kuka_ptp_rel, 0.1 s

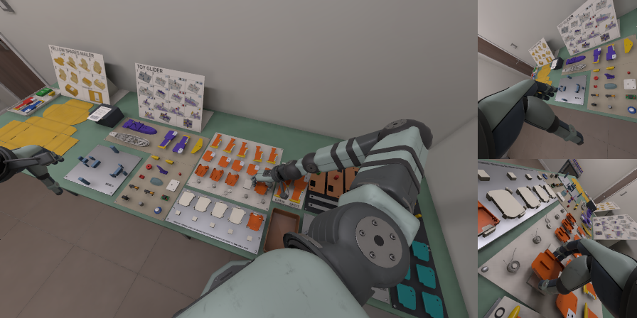R joints 101 78 27 115 3 9 -106, 370 -310 45, 0 0 -100, 82 58 0, 47, tips 12 7 104, 20 67 105, 6 67 105, -8 34 50. L joints 158 28 28 113 39 -9 -16, 520 212 389, 0 0 -100, -100 0 0, 81, tips 13 10 103, 18 -89 104, 3 -89 105, -11 -90 102. Torso joints 829. Base. Head -31 54. Camera 116 -40 749, 50 -30 -81, -52 -85 0

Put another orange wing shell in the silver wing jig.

R: PTP_REL {A1 -1.62, A2 -2.15, A3 0.06, A4 2.41, A5 -1.91, A6 3.76, A7 0.89}
R: GRIP(32.4)
L: PTP_REL {A1 -0.07, A2 -0.03, A3 0.00, A4 -0.07, A5 -0.02, A6 0.00, A7 -0.01}
